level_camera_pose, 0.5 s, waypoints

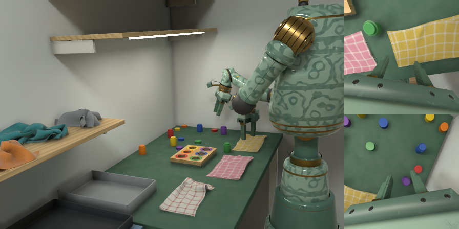R 221 443 1810, -31 95 9, -14 -14 98, 45. L 337 506 1561, 0 100 0, 75 0 66, 61. Base. Camera 579, -1 24 97, 100 5 0
R555611702469595509486486598045 L584626640500600500575500566061 B500500500

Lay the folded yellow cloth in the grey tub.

R538605711457588520521488597045 L582627640500600500543500590061
